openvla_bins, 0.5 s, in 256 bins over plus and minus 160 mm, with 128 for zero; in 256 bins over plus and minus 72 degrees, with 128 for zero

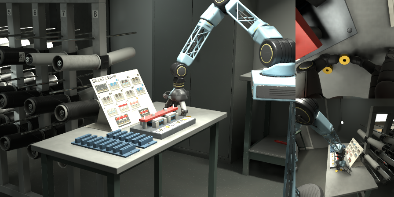R 178 109 2477, 1 97 22, -43 -20 88, 26, tips 0 -27 157, 30 123 159, 0 23 159, -30 123 158. Base. Camera 1509, 0 -98 -22

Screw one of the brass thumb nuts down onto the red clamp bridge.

128 117 126 128 128 128 14 128 138 123 128 120 134 128 114 121 128 121 133 128 128 128
